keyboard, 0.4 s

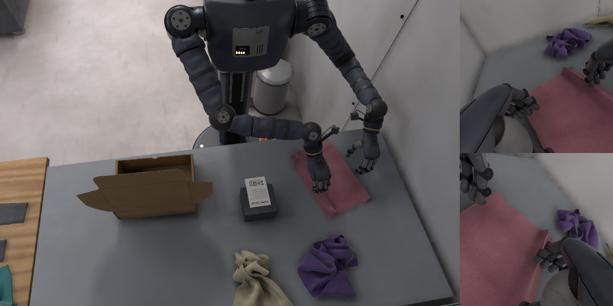R 364 1153 543, -1 100 0, 45 0 -89, 60, tips 15 9 124, 21 84 125, 4 84 125, -13 85 122, -28 87 110. L 506 1128 603, -34 93 -15, -25 7 97, 60, tips 15 -10 124, 21 -84 126, 4 -84 125, -13 -85 122, -28 -87 109. Base. Camera 1196, 2 87 49, 100 -3 0

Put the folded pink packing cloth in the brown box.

R> d4 f21 w2
